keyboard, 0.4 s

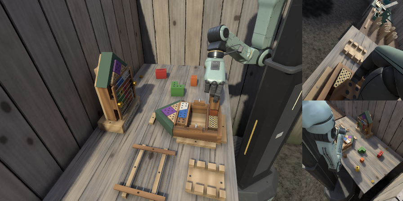R 241 470 631, 0 100 1, -30 1 -95, 19, tips 20 30 148, 20 81 150, 8 54 75, -13 52 67. Base. Camera 637, -6 59 80, 99 10 0

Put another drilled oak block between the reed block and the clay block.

> d4 f13 s7 q1 x15
